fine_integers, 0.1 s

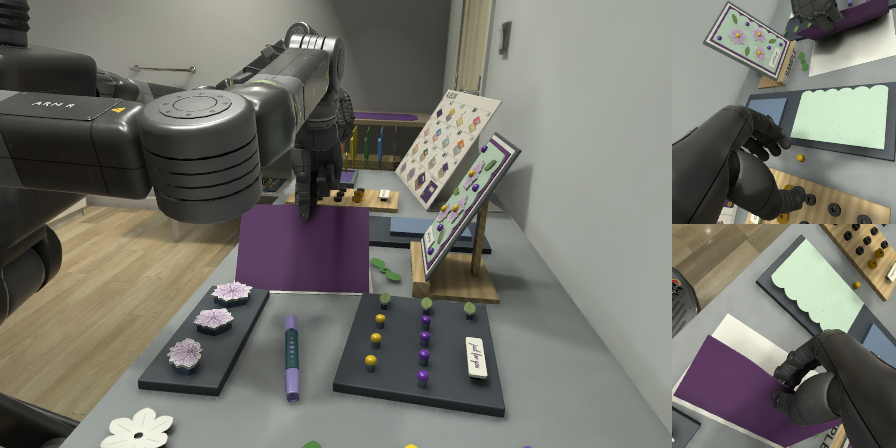R 470 -26 100, -5 -41 -91, 11 91 -41, 0, tips 15 40 124, 23 52 125, 6 53 125, -10 43 56, -22 42 51. L 516 307 163, 0 0 -100, -48 88 0, 44, tips 15 -17 124, 21 -76 125, 4 -76 126, -12 -77 122, -27 -79 109. Base. Camera 452 -743 325, 9 94 -32, 100 -8 3
46979,-2610,10043,-1824,-30399,6520,0,1459,3980,12371,2344,5223,12506,588,5287,12456,-992,4317,5568,-2192,4163,5062,51600,30664,16307,7757,-30428,-5,4413,1498,-1689,12428,2092,-7618,12535,429,-7586,12568,-1242,-7696,12161,-2726,-7900,10918,0,0,0

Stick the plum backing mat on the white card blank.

46956,-1665,8955,-1762,-30445,6447,0,1502,4689,12146,2259,4853,12367,633,4918,12270,-1003,4339,5554,-2127,4169,5137,51609,30684,16294,7758,-30431,-7,4386,1511,-1685,12425,2089,-7623,12533,432,-7590,12564,-1239,-7655,12157,-2708,-7844,10912,5,8,-1
